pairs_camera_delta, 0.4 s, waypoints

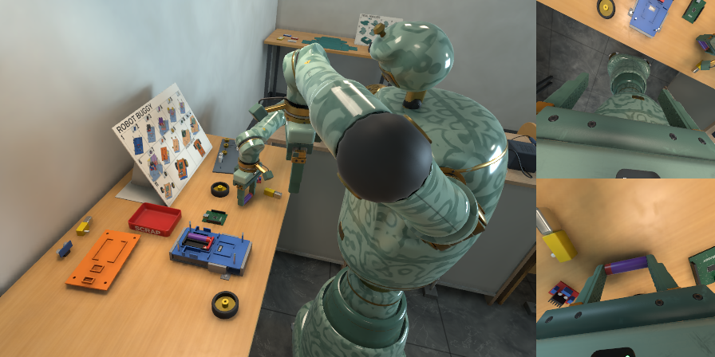R -74 62 1132, -9 81 58, -47 48 -74, 64. L 51 -18 691, -9 81 57, 1 -58 82, 110. Base. Camera 728, 9 -81 -57

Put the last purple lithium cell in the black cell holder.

R: position x=-3 y=-13 z=-22 rotation rx=-0.1 ry=+2.3 rz=+2.1 grip=-10 | L: position x=+0 y=+0 z=+0 | base forward=+0 left=+0 turn_left=+0.0
